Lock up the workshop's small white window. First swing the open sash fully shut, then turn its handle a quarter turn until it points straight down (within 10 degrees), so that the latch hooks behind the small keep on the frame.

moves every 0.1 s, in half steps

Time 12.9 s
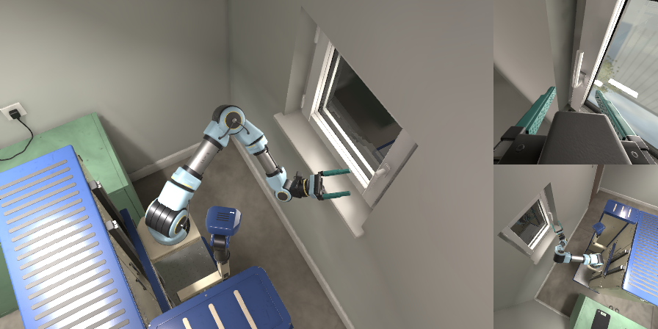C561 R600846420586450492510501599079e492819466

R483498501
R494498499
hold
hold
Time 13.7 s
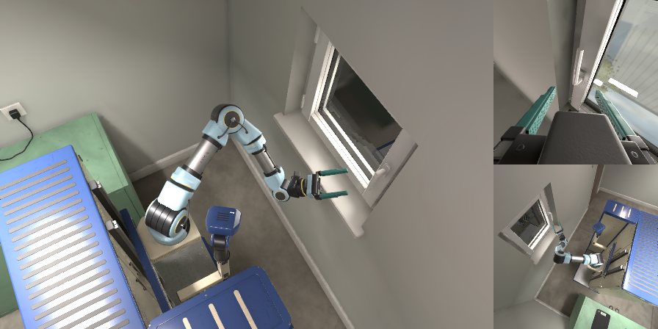C561 R599846420586449492510501599079e491819466

done
